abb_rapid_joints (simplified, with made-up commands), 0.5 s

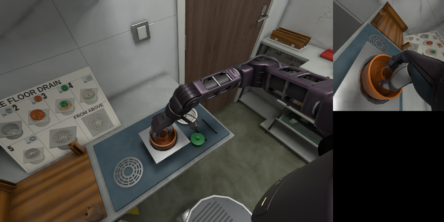R joints 71 30 -84 111 61 -57 12, 452 45 1006, 9 -4 -100, 35 93 0, 28, tips 14 18 104, 20 59 105, 5 59 105, -9 36 47, -19 35 43. Torso joints 761. Base. Camera 182 183 1512, 54 -34 -77, -61 -78 -9
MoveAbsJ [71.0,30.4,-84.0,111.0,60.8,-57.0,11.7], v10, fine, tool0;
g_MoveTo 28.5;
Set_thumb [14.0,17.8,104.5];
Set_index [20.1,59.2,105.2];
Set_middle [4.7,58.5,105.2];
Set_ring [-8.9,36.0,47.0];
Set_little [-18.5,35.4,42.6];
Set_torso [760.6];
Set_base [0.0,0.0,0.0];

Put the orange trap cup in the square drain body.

MoveAbsJ [69.8,30.4,-84.1,109.9,61.7,-55.8,10.9], v20, fine, tool0;
g_MoveTo 13.6;
Set_thumb [16.0,41.9,97.4];
Set_index [18.9,46.8,102.1];
Set_middle [4.6,48.1,101.8];
Set_ring [-9.1,36.2,46.9];
Set_little [-18.2,35.4,42.5];
Set_base [-0.1,0.0,0.0];
